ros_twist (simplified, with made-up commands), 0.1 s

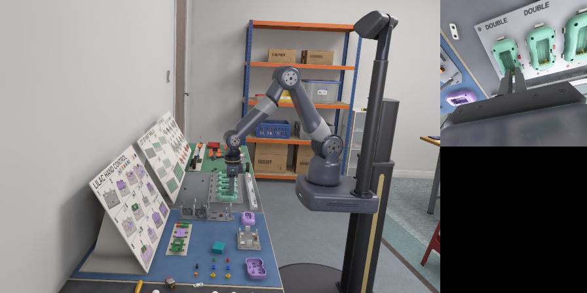R 480 101 41, -3 0 -100, 0 -100 0, 9. Base. Camera 542 1524 582, 0 -97 -24, -100 -1 4

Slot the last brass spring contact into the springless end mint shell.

twist: {linear: {x: -0.002, y: 0.000, z: -0.012}, angular: {x: 0.00, y: 0.00, z: 0.00}}
gripper: {position: 0.007}
cmd_vel: {linear: {x: 0.000, y: 0.000}, angular: {z: 0.00}}
